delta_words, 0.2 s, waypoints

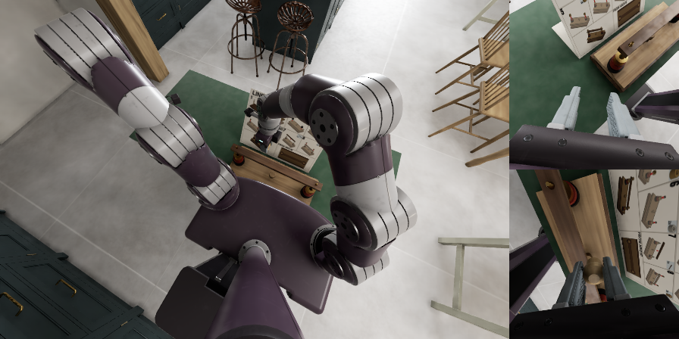R 48 600 334, 2 100 0, 52 -1 86, 28. L -247 588 399, 56 82 13, 22 0 -97, 42. Base. Camera 860, 0 93 36, 100 0 0

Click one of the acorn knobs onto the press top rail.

R left 53 down 2 away 11 ccw 3 tipleft 1 close 28 L right 0 B500500500
